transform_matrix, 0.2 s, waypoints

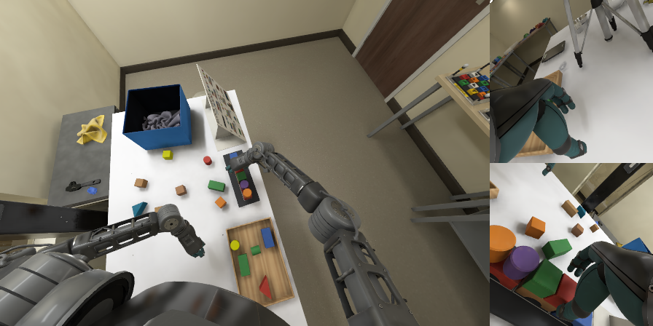R 472 133 102, 15 12 -98, -56 83 1, 61, tips 15 9 124, 24 84 126, 6 84 126, -10 40 64. L 87 202 112, 0 -1 -100, 63 78 -1, 60, tips 15 -9 124, 24 -84 126, 6 -84 125, -10 -40 66. Base. Head 17 69. Camera 213 17 903, 35 11 -93, 30 -95 0
right matrix: -0.814 -0.561 0.147 0.472 -0.549 0.828 0.115 0.133 -0.187 0.013 -0.982 0.102; gripper: 0.061; thumb: 0.015 0.009 0.124; index: 0.024 0.084 0.126; middle: 0.006 0.084 0.126; ring: -0.010 0.040 0.064
left matrix: -0.778 0.628 0.003 0.087 0.628 0.778 -0.010 0.202 -0.008 -0.006 -1.000 0.112; gripper: 0.060; thumb: 0.015 -0.009 0.124; index: 0.024 -0.084 0.126; middle: 0.006 -0.084 0.125; ring: -0.010 -0.040 0.066
base: 0.000 0.000 0.000
head: 0.302 1.199

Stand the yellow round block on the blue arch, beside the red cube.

right matrix: -0.815 -0.561 0.147 0.465 -0.549 0.828 0.115 0.130 -0.186 0.013 -0.982 0.130; index: 0.024 0.085 0.126; middle: 0.006 0.085 0.125; ring: -0.010 0.040 0.065
left matrix: -0.780 0.626 0.001 0.087 0.626 0.780 -0.009 0.201 -0.006 -0.006 -1.000 0.111; gripper: 0.061
